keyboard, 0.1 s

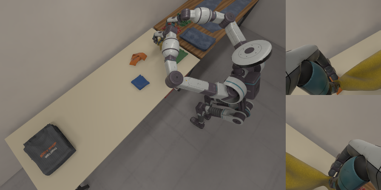R 309 1120 1328, -4 100 2, -78 -4 63, 0, tips 20 50 151, 29 70 154, 6 69 153. L 180 1110 1124, -3 100 2, 79 3 -62, 1, tips 22 -50 151, 29 -71 154, 6 -70 153. Base. Camera 2178, 2 90 43, 100 -2 0

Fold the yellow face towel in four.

R> d14 r6 w2 e2 L> d2 r2 w7 e1 x1
